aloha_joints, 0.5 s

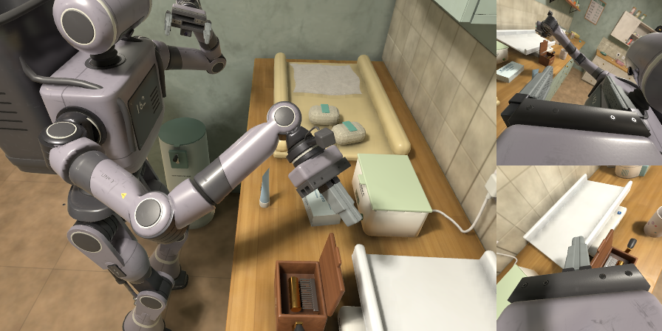R joints 82 35 -53 78 -164 98 63, 645 -396 237, 61 -60 -52, -72 -70 -4, 0. L joints 57 44 1 144 -73 64 34, 253 105 361, 22 -97 -7, -94 -23 27, 94. Torso joints 386. Camera 507 -830 708, -8 76 -65, 99 10 0
[0.993, 0.761, 0.018, 2.508, -1.267, 1.116, 0.595, 1.00, 1.430, 0.607, -0.933, 1.355, -2.857, 1.711, 1.099, 0.00, 0.386]

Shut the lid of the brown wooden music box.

[0.992, 0.763, 0.017, 2.508, -1.266, 1.114, 0.594, 1.00, 1.595, 0.399, -1.114, 0.927, -2.810, 1.696, 1.211, 0.00, 0.387]
